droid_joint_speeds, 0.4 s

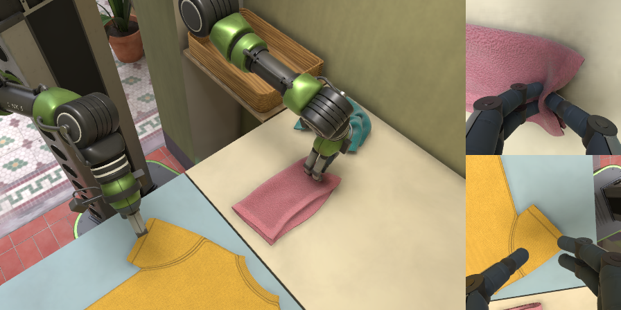R joints -7 -30 128 -23 -64 -144, 331 -228 113, 0 0 -100, -91 42 0, 33, tips 0 -26 145, 12 24 147, -12 24 146. L joints -15 19 66 -32 -86 -88, 573 133 33, -4 -13 -99, 26 96 -14, 1, tips 0 10 146, 12 -8 147, -12 -8 146. Torso joints 745. Base. Camera 683 -412 776, -33 51 -79, 84 54 0

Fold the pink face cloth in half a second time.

[0.00, 0.00, 0.00, 0.00, 0.00, 0.00, 0.74, 0.000, 0.000, 0.000, 0.000, 0.000, 0.000, 0.000, 0.000, 0.000, -0.41, 0.07, 0.16, -0.35, -0.56, 0.28, 1.00, 0.000, 0.000, 0.000, 0.000, 0.000, 0.000, 0.000, 0.000, 0.000, 0.000, 0.000, 0.000, 0.000]
